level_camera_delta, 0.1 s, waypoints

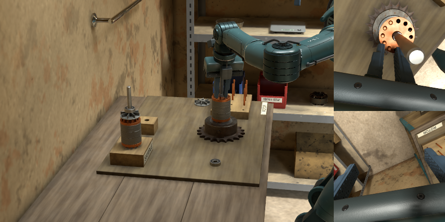R 472 385 1991, 0 100 0, -45 0 -89, 110. L 153 598 1615, -4 97 23, 99 1 14, 17. Base. Camera 1579, -1 38 93, 100 2 0

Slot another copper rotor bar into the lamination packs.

R500500500 L555466499500489500500 B500500500
